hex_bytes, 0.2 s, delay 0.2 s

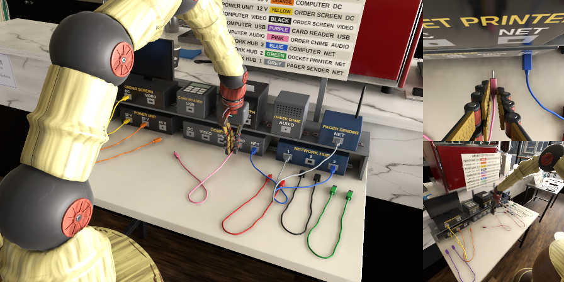R 91 628 1031, 6 98 17, 93 0 -37, 10. Base. Camera 682, 2 51 86, 100 -3 0

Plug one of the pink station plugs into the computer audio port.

8087FA7FE800800800FFF800800800
